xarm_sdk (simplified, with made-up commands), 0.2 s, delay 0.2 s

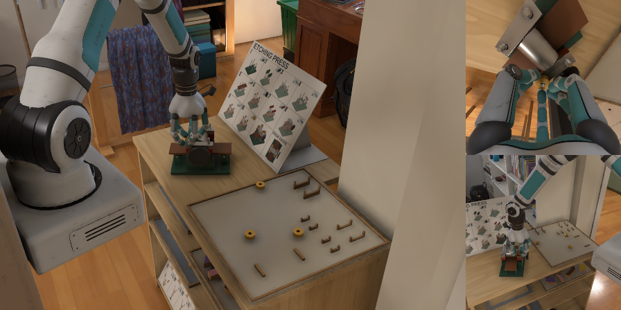R 525 283 123, 0 0 -100, -74 -67 0, 30, tips 0 -22 145, 12 11 138, 1 22 143, -17 19 147, -17 -20 143. Base. Camera -127 -704 842, 53 64 -55, 77 -64 -1
arm.set_servo_cartesian([525.2, 282.6, 123.3, 179.8, 0.1, -47.6])
arm.set_gripper_position(163)
arm.move_thumb(0.0, -21.9, 145.1)
arm.move_index(12.1, 11.2, 137.8)
arm.move_middle(0.8, 21.9, 143.3)
arm.move_ring(-17.4, 18.7, 146.8)
arm.move_little(-16.9, -20.3, 143.0)
base.move(0.0, 0.0, 0.0)

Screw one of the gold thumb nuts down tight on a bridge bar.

arm.set_servo_cartesian([520.3, 255.9, 147.9, 179.8, 0.1, -39.7])
arm.set_gripper_position(158)
arm.move_thumb(0.0, -22.3, 146.1)
arm.move_index(19.5, -0.3, 144.0)
arm.move_middle(8.5, 20.5, 145.8)
arm.move_ring(-15.5, 19.0, 146.8)
arm.move_little(-19.8, -13.5, 145.5)
base.move(0.1, -0.1, 0.0)
